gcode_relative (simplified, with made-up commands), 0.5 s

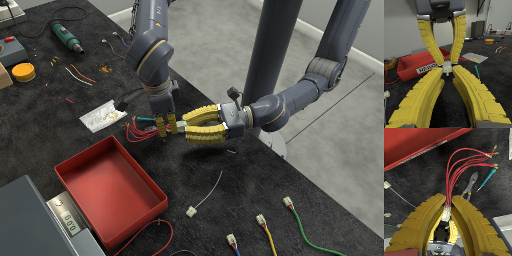R 779 -149 88, -8 12 -99, -81 -59 0, 11. L 753 -108 76, 53 -84 -11, -85 -53 0, 19. Camera 1269 90 720, -62 -21 -76, -37 93 4

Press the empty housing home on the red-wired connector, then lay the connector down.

T1 G91 G1 X0.0 Y0.0 Z0.0 A0.0 B0.0 C0.0 S0.0
T2 G91 G1 X-0.5 Y0.7 Z0.1 A0.0 B0.0 C0.0 S15.2
